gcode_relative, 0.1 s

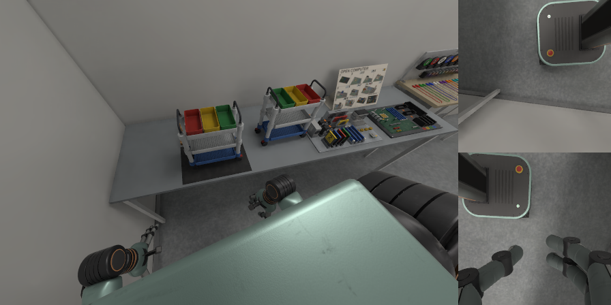R 235 -214 135, 4 16 -99, 99 10 6, 26, tips 0 -22 145, 12 21 147, -12 21 147. L 233 216 137, 3 -16 -99, -99 11 -5, 126, tips 0 102 126, 12 -102 129, -12 -101 130. Base. Head -23 55. Camera 117 -28 828, 53 -22 -82, -39 -92 0

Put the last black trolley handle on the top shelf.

M2
